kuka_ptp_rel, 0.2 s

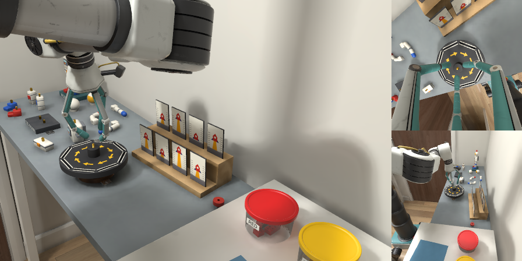R joints 76 13 -102 107 60 -75 -109, 499 138 124, 18 13 -97, -86 -46 -22, 35, tips 0 -23 198, 20 13 199, -21 13 199. Torso joints 474. Base. Camera 28 -644 583, 65 61 -45, 69 -72 4

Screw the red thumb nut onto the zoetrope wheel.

PTP_REL {A1 0.57, A2 6.80, A3 0.57, A4 4.02, A5 -1.98, A6 0.64, A7 1.20}
GRIP(40.6)
SET_thumb({thumb_x 0.0, thumb_y -1.2, thumb_z 0.1})
